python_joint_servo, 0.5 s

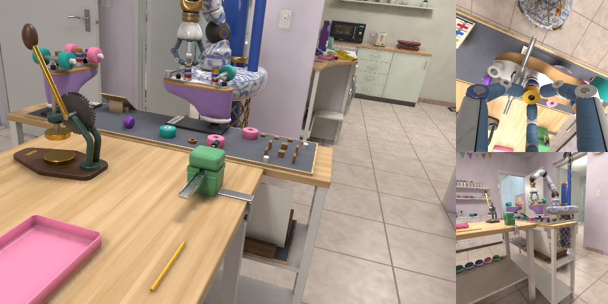R joints 37 24 54 108 -23 59 -58, 473 49 1011, 0 0 -100, 10 99 0, 29, tips 0 -23 132, 19 11 132, -19 11 133. Torso joints 542. Base. Camera 1678 587 1246, -88 -26 -39, -32 94 10
arm.servo_j([0.647, 0.426, 0.944, 1.886, -0.394, 1.034, -1.007])
arm.gripper.move(0.029)
arm.move_thumb(0.000, -0.023, 0.132)
arm.move_index(0.019, 0.011, 0.132)
arm.move_middle(-0.019, 0.011, 0.133)
torso.move(0.542)
base.move(0.000, 0.000, 0.000)

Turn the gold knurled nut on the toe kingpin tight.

arm.servo_j([0.808, 0.570, 1.209, 1.886, -0.589, 1.115, -1.931])
arm.move_index(0.018, 0.012, 0.132)
